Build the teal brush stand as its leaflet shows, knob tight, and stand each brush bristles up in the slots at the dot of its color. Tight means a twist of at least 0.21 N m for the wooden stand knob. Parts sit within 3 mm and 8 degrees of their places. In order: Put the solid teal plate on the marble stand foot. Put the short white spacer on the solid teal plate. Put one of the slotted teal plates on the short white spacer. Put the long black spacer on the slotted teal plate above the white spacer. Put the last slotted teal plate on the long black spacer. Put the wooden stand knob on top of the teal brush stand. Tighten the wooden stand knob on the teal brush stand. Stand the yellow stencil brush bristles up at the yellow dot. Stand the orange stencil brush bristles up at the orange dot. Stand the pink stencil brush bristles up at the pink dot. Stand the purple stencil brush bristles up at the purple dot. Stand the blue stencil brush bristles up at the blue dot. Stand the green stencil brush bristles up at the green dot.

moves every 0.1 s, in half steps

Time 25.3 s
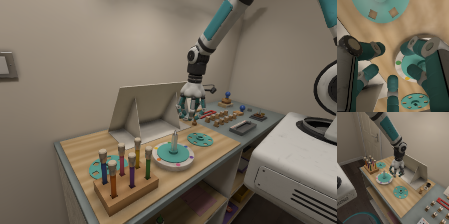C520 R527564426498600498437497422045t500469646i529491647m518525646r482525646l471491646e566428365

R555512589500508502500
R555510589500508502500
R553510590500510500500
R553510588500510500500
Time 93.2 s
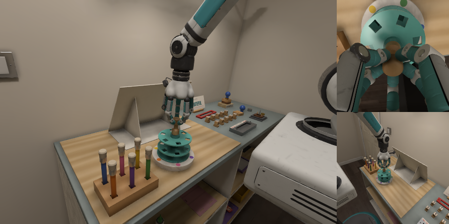C520 R509558394500600500591500459023t500481646i518494646m512516646r488516646l481494646e565423350

Rt501518490
Rt501518490
Rt501518490
Rt501515491i482507489m487484488r512482488l518505490
Rt500507497i492503496m494493496r505492496l508502497
R502498500500498500500t500499500i500500501m500500501r500500501l499500500
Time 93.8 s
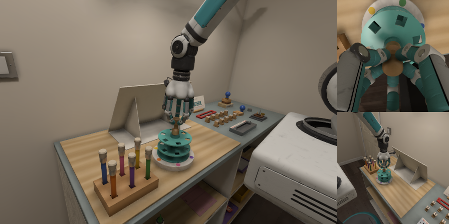C520 R509558394500600500590500457024t500480646i519494647m512516646r488517647l481494647e566423349

R502498500500492500500i501500500m500501500r500501500
R502500500500484500500m500500499r500500499
R504500499502466500500t500500499i500500499m500500499r500500499l500500499
R504500499502444500500t500498499i501499499m501501499r499501499l498499499
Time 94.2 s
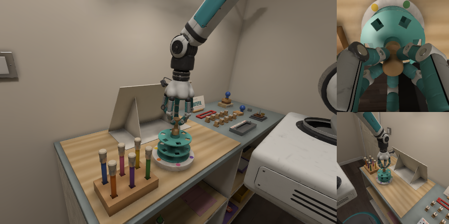C520 R509558394500600500597500477028t500478646i521494647m513518646r487518647l479493646e565423349

R502500500500424500500t500496499i504498499m503503499r498503499l496499499
R502498500498408500500t500496500l496499500
R504498499500400500500m502502500r499502500
R504498499500400502500l499500501
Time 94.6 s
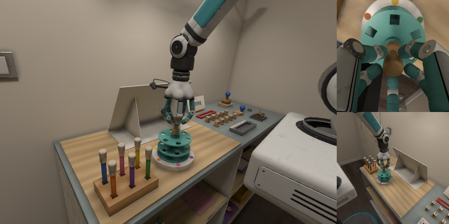C520 R509558394500600500589500546035t500475646i524492646m515521646r485520646l476492646e565423349

R504498499500400500500i500500501m500500501
R504498501500400500500i500500501r499501501
R502498501500398500500
R502498501500398500500
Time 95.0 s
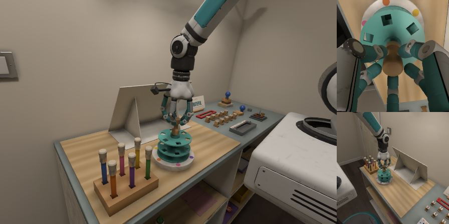C520 R509558394500600500531500595036t500474646i525492647m515521646r485521647l475492647e566423349

R502498500500400500500
R504498499500400500500
R504498499500400500500
R502500500500400500500
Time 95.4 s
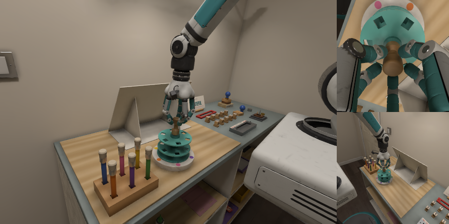C520 R509558394500600500456500590036t500474646i525492647m515521646r485521647l475492647e566423349

R502500500500398500500
R502498501500398500500
R504498501500400500500
R504498499500400500500
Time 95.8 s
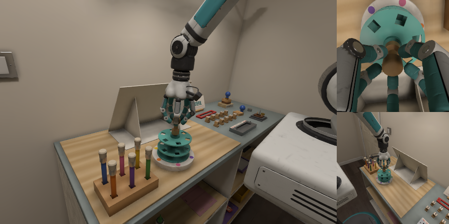C520 R509558394500600500406500533036t500474646i525492647m515521646r485521647l475492647e565423349

R504498499500400500500
R502498500500400500500
R502498500500400500500
R504498499500398500500
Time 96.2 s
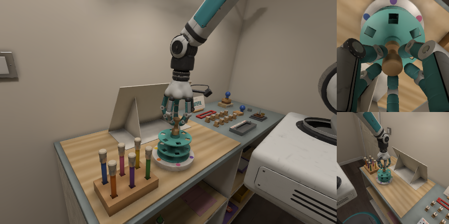C520 R509558394500600500410500457036t500474646i525492647m515521646r485521647l475492647e565423349

R504498501500398500500
R502498501500400500500
R502498500500400502500
R504498499500400502500
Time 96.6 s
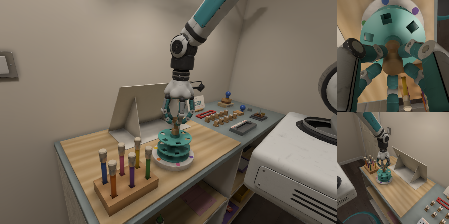C520 R509558394500600500466500406036t500474646i525492647m515521646r485521647l475492647e565423349

R504498499502400500500
R502498500502398500500
R502500500500398500500
R504500501500412500500
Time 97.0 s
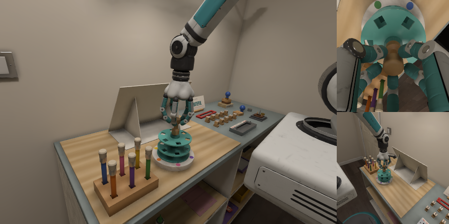C520 R509558394500600500541500409036t500474646i525492647m515521646r485521647l475492647e565423349

R504498501500436500500
R504496499500462500500
R502498500500484500500
hold
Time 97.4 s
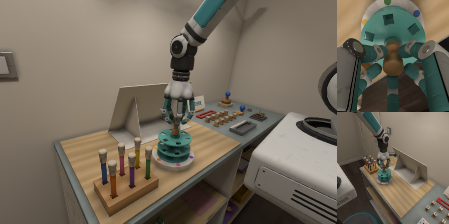C520 R509558394500600500562500422036t500474646i525492647m515521646r485521647l475492647e565423349

hold
hold
Rt500502501i496501500m498497500r502497500l504501500
R504498501500502502500t500504501i495502500m497496500r503496500l505501500
R504498501500508502500t500504500i495502500m497496500r503496500l505501500
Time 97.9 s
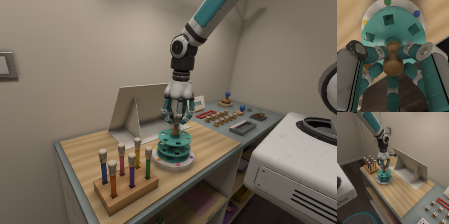C520 R509558394500600500561501421030t500477647i521493647m513518647r486519647l479493647e565423349

R504498499500516500500t500505500i496501500m497496500r503495500l504501500
R502498500498530500500t500504498i494502497m496495497r504495497l506502497
R502498500498550500500t500509495i486505492m491489492r508489492l514505492
R502498500500574500500t500513492i480507487m488484488r511484488l519506488
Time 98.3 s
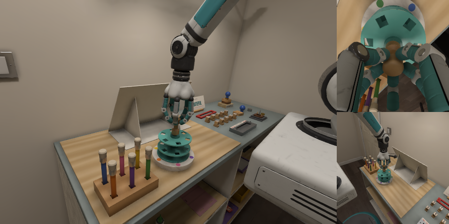C520 R509558394500600500534500406024t500480646i519493647m512516646r489516646l481494646e565423349

R502498500500592500500t500512493i482507489m489486489r510486490l517505490
R504496499500600500500t500513493i480508487m487484488r511484489l519505488
R504496499500602500500t500514492i478508486m486483487r512483488l521506487
R502496500500602500500
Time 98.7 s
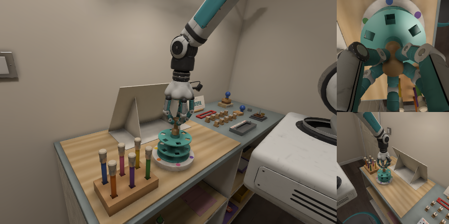C520 R509558394500600500459500409023t500480645i519493646m512516646r489516646l482494646e565423349

R502496500500602500500
R502496500500602500500
R502496500500604500500
R502496500500604500500
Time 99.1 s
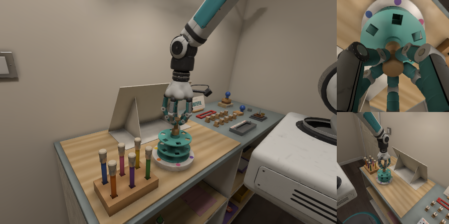C520 R509558394500600500406500465023t500480645i519493646m512516646r489516646l482494646e565423349

R502496500500602502500
R502496500500602502500
R502496500498602500500
R502496500498602500500
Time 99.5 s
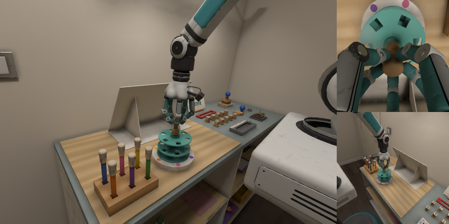C520 R509558394500600500409500542023t500480645i519493646m512516646r489516646l481494646e565423350

R502496500500602500500i479509486l521505487
R502496500500602500500
R502496500500602502500
R502496500500602502500
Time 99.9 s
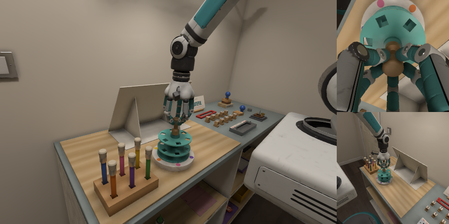C520 R509558394500600500465500594023t500480645i519494646m512516646r489516646l482494646e565423350

R502496500500602500500
R502496500500602500500
R502496500500602500500
R502496500500604502500
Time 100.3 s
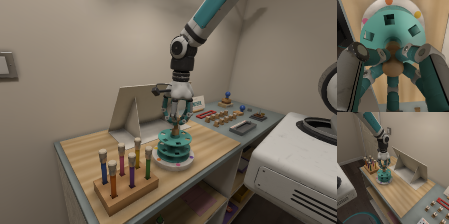C520 R509558394500600500542500591023t500480645i519494646m512516646r488516646l482494646e565423350

R502496500500604502500
R502496500500602500500
R502496500500602500500
R502496500500602502500
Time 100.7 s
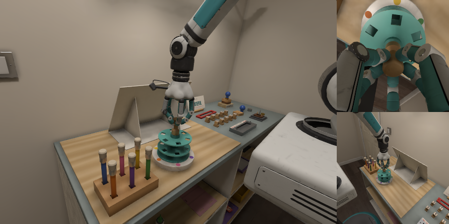C520 R509558394500600500594500534023t500481645i519494646m512516646r489516646l482494646e565423350

R502496500500602502500
R502496500500602500500
R502496500500584500500
R502496500500560500500
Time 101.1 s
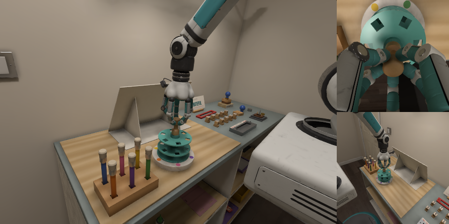C520 R509558394500600500594500466023t500481645i519494646m512516646r489516646l482494646e565423350

R504496499500534500500
R504496499500514502500
hold
R502496500500500500500
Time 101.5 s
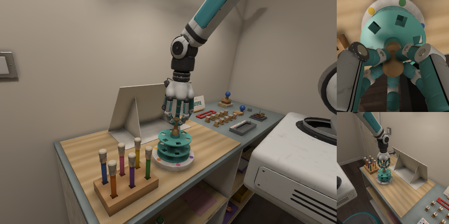C520 R509558394500600500590500456023t500480645i519494646m512516646r489516646l482494646e565423349

hold
Rt500512493i481509488m488483488r511485489l519504489
R502496500500498500500t500506497i491504495m495492495r505493495l509502495
Rt500499500i500499500m499500500r500500501l500500501
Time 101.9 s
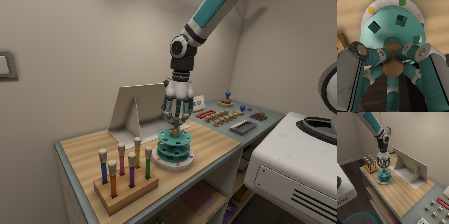C520 R509558394500600500590500457025t500480645i519494646m512517646r488517646l481494646e565423350

R502496500500494500500m500501500r500501500l499500500
R504496499500486502500t500499500i501500500
R504498499500466502500m500500499r500500499l499500499
R504498499500444500500t500498499i501500499m501500499r499501499l499499499
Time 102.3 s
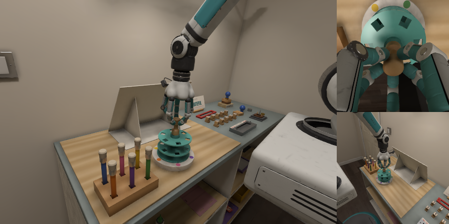C520 R509558394500600500597500475028t500478646i522494647m513518646r487518646l480493646e565423349

R502500500500426500500t500497499i502499499m502501499r499502499l498499499
R502500501500410500500t500498500l498499500
R504498501500402500500i501499500r499501500
R504498499500400500500i501499501m501501501r499501501l498500501
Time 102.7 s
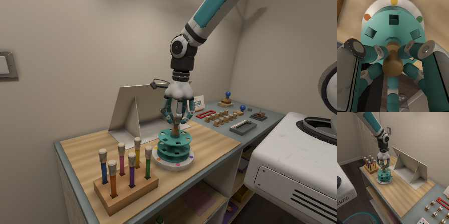C520 R509558394500600500590500543032t500476645i523493646m514519645r486519645l478493646e565423350

R504498499500398500500t500499501i501499501r499501501
R504498499500398500500m501501501r499501501l498500501
R502498500500400500500t500499501i501500500
R502498501500400500500m500501500l499499500
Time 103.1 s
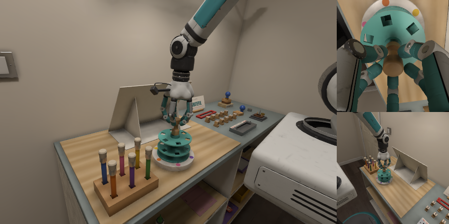C520 R509558394500600500533500594034t500475647i524492647m515520646r485520646l476493646e565423349

R504498501500400500500t500499500r499501500
R504498499500400500500
R502498500500398500500
R502498500500398500500
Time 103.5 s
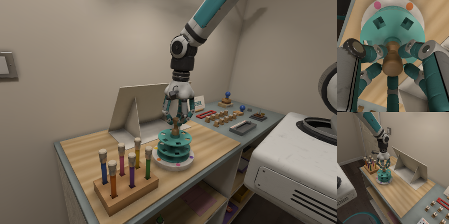C520 R509558394500600500457500590036t500474646i525492647m515521646r485521646l476492646e565423349

R504500499500400500500
R504498501500400500500
R502498501500400500500
R502498500500400500500
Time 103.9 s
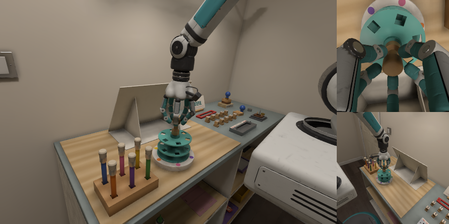C520 R509558394500600500406500535036t500474646i525492647m515521646r485521646l476492646e565423349

R504498499500398500500
R504498499500398500500
R502498500500400500500
R502498500500400500500
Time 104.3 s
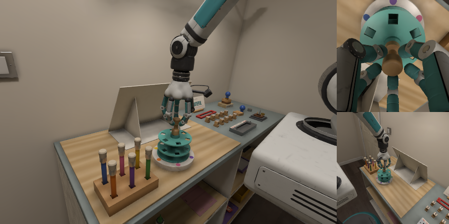C520 R509558394500600500409500459036t500474646i525492647m515521646r485521646l476492646e565423349

R502498501500400500500
R504498501500400500500
R504500499500398500500
R504498499500398500500
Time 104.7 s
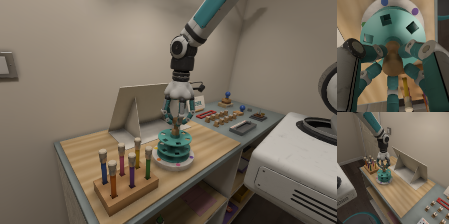C520 R509558394500600500464500407036t500474646i525492647m515521646r485521646l476492646e565423350

R502498500500400502500
R502498500500400502500
R504498501500400500500
R504498501500410500500
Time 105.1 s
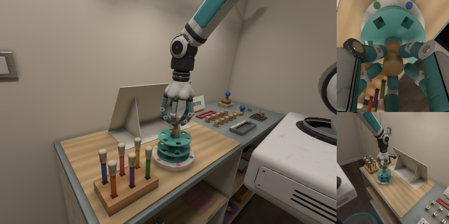C520 R509558394500600500539500408036t500474646i525492647m515521646r485521646l476492646e565423350

R504498499500432500500
R502498500500458500500
R502498500500482500500
hold
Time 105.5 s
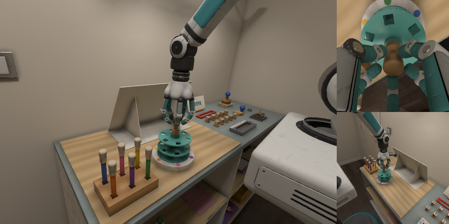C520 R509558394500600500562500422036t500474646i525492647m515521646r485521646l476492646e565423350

hold
Rt500503500i497501500m499498500r501498500l502501500
R504498501500504502500t500505500i495501500m497496500r503497500l504502500
R504498501500508502500r503497500
R504498499500514500500t500505500i495502500m497496500r503496500l504501500
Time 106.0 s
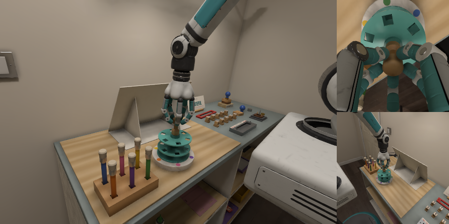C520 R509558394500600500558500419029t500478647i521493647m513518647r487519646l479493646e565423349

R502500500500530500500m498497500r502496500l504501500
R502500500500550500500t500503498i494502497m497496498r502496498l505501498
R504498499500574500500t500509495i486505492m491488492r508489493l513504493
R504498499500592500500t500513492i481507488m488485488r510486489l517505489
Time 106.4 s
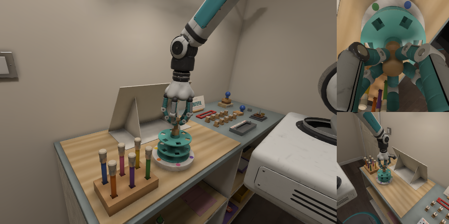C520 R509558394500600500516500401024t500480646i519493646m512516646r488517646l481494646e565423349

R502498500500600500500r510486490
R502496500500602500500t500514492i480508487m487484488r511484489l519506488
R502496500500602500500t500514492i479508486m487483487r512484488l520506488
R502496500500602500500t500515492m486483487r512483488
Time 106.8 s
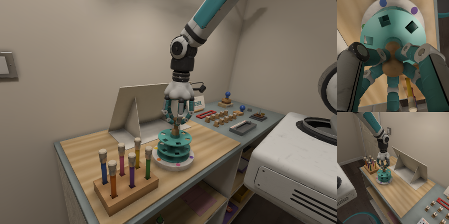C520 R509558394500600500442500419023t500480646i518493646m512516646r489516645l481494645e565423350

R502496500500604502500
R502496500500604502500
R502496500498602500500
R502496500498602500500
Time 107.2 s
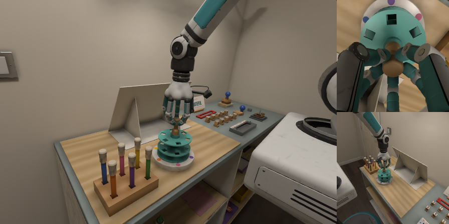C520 R509558394500600500401500484023t500481646i518493646m512516646r489516645l481494645e565423350

R502496500500602500500
R502496500500602500500
R502496500500602502500
R502496500500602502500
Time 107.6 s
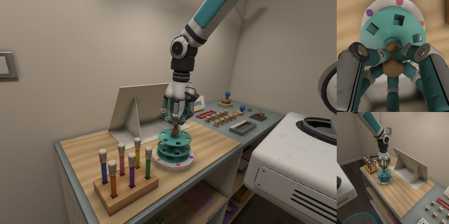C520 R509558394500600500419500559023t500481646i518493646m512516646r488516645l481494645e565423350

R502496500500602500500
R502496500500602500500
R502496500500602502500
R502496500500602502500
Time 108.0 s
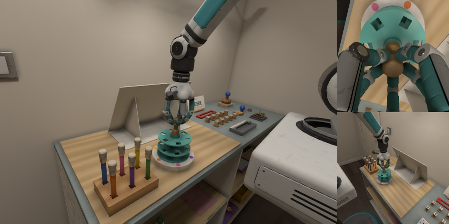C520 R509559394500600500484500599023t500481645i518493646m512516646r488516645l481494645e565423350

R502496500498602500500
R502496500498602500500
R502496500500598500500
R502496500502574500500
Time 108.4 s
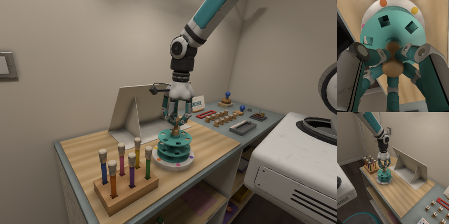C520 R509559394500600500556500583023t500481645i518493646m512516646r488516645l481494645e565423350

R502496500500548502500
R504496499500536502500t500514492i479509486l521505487
R504496499500534500500
R502496500500534500500t500509495i486507491m490488492r509489492l514503492
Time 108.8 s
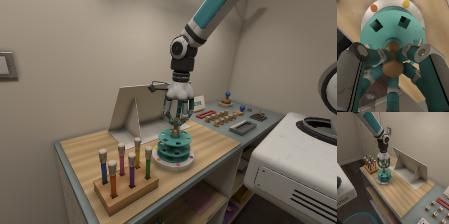C520 R509559394500600500577500564023t500481645i518494646m512516646r488516645l481494645e565423350

R502496500500534500500
R504496499500554500500
R504496499500582500500
R504496499500598500500t500510495i484507491m489487491r509488492l515504492
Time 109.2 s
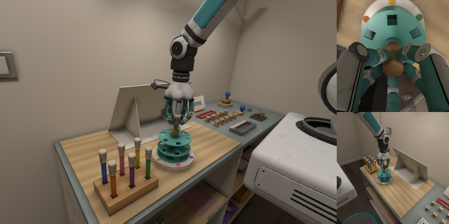C520 R509559394500600500598500518024t500480646i519494646m512516646r488517645l481494645e565423350

R504496499500602500500t500512494i482508489m488485489r511486490l518504490
R504496499500588500500t500514492i479509486m486482486r513483488l521505487
R504496499500566500500
R504496499500540500500
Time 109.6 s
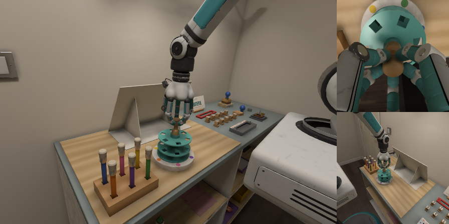C520 R509559394500600500592500460023t500481645i519494646m512516646r489516645l481494645e565423350

R502496500500516500500m486483487
hold
Rt500512494i482508489m488485489r510486491l517505490
Rt500509495i485507491m490488492r508489493l514503493
hold
Rt500507497i489505494m492491494r506492495l511503495
Rt500503499i496502498m497497498r502497498l504501498
R504496499500498502500t500500499i501500500m500500499r501500500l500500499
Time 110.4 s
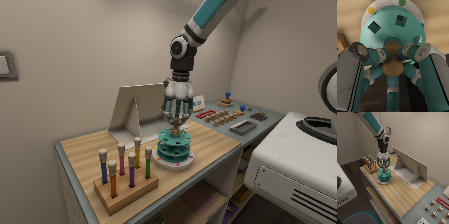C520 R509558394500600500590500457025t500480646i520493646m512517646r488517646l481494646e565423350

R504498499500492502500t500499500m501500500r500501500
R504498499500482500500l499500500
R502498500500460500500t500499500i500500499m500501500r499501500l499500500
R502498500500438500500t500498499i502499499m501502499r498502499l498500500
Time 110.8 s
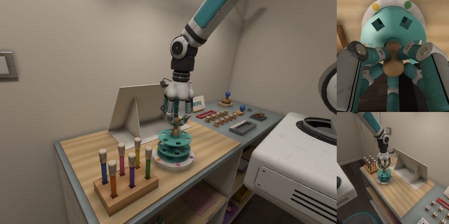C520 R509558394500600500598500479029t500478646i521493646m513518646r487518646l479493646e565423350

R504498499500420500500
R504498499500406500500t500499500r499501500
R502498501500400500500t500499500m501501500l499499500
R502498501500400500500t500498501i501500501m501501501r499501501l498499501
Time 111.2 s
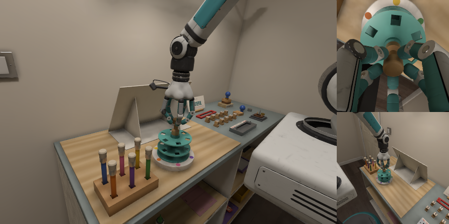C520 R509558394500600500587500549032t500476645i523492646m514520645r486520646l478493646e565423350

R504498499500400500500i502500501
R504498499500400500500m501501501r499501501l498499501
R504498499500398500500
R502498501500398500500
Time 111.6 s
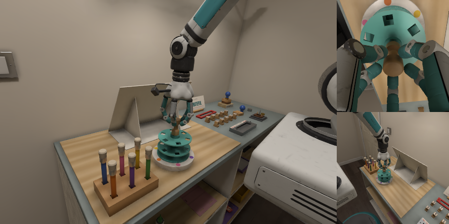C520 R509558394500600500527500596035t500475646i524492646m515521646r485521647l476492646e565423350

R502498501500400500500
R504500499500400500500t500499500
R504500499500400500500
R502498500500400500500
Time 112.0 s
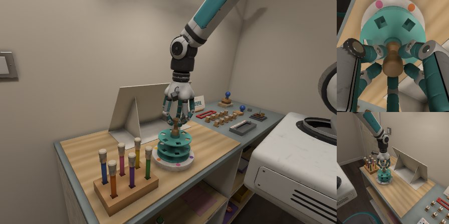C520 R509559394500600500453500588036t500474646i525492646m515521646r485521647l476492647e565423350

R502498501500400500500
R502498501500398500500
R504498499500398500500
R504498499500400500500
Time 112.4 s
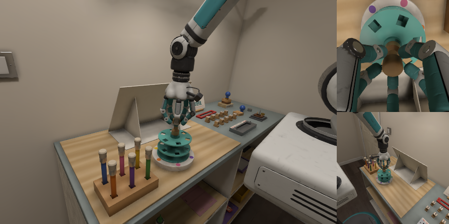C520 R509558394500600500404500529036t500474646i525492646m515521646r485521647l476492647e565423350

R502498500500400500500
R502498500500400500500
R504498499500400500500
R504498501500398500500
